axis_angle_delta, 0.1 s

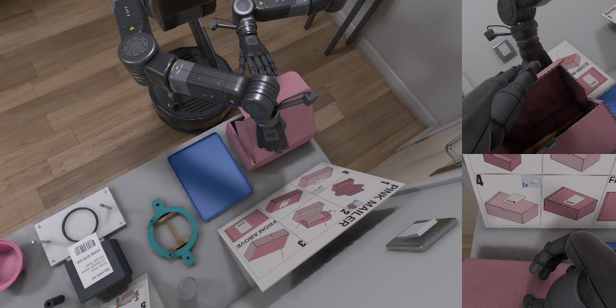R 675 -41 156, -25 53 -81, 85 -28 -44, 26, tips 15 26 124, 24 67 125, 6 67 125, -10 41 66, -22 39 60. L 484 -24 134, 67 -24 -70, -67 21 -71, 30, tips 56 -104 75, 27 -143 97, 4 -153 101, -18 -145 97, -40 -123 85. Base. Camera 822 -371 851, -22 23 -95, 50 86 9

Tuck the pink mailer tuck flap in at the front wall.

right position: 0.0 0.0 0.0; rotation: -0.36 -0.91 0.22 0.1; gripper: 2.7; thumb: -0.2 0.0 0.0; middle: 0.0 0.0 0.0; ring: 0.0 0.0 -0.1; little: 0.0 0.0 0.0
left position: -0.2 -0.3 -0.2; rotation: 0.85 -0.15 -0.50 1.5; gripper: 3.0; thumb: 0.0 0.0 0.0; index: 0.0 0.0 0.0; middle: 0.0 0.0 0.0; ring: 0.0 0.0 0.0
base: 0.0 0.0 0.0
